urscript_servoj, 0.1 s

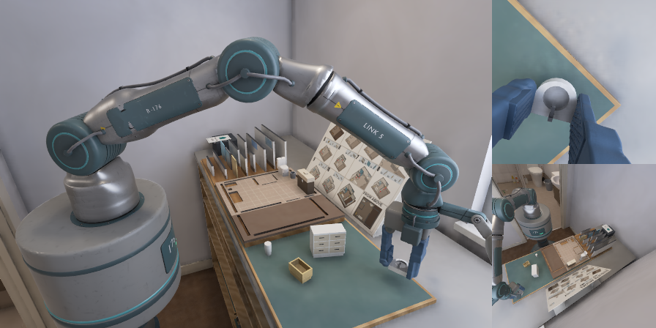R joints 16 64 62 0 53 123, 713 -200 58, 0 0 -100, 65 -76 0, 38. Torso joints 233. Base. Camera 345 -673 562, 6 91 -41, 99 -9 -7
servoj([0.2844, 1.1196, 1.0880, -0.0023, 0.9283, 2.1553])
rq_move(148)
set_torso([0.233])
set_base([0.000, 0.000, 0.0000])

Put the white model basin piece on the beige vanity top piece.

servoj([0.2558, 1.0292, 1.1542, -0.0104, 0.9574, 2.0684])
rq_move(173)
